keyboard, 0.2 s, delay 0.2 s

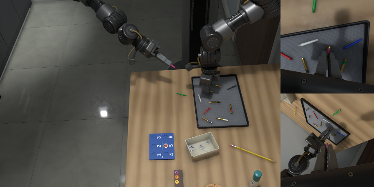R 23 954 990, 76 57 -30, -28 71 65, 4. L 191 1080 933, 0 100 0, 40 0 92, 6. Camera 1106, -8 75 65, 99 10 0

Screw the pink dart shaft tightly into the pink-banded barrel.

R> x4 L> a14 r17 w4 i3 j7 x6
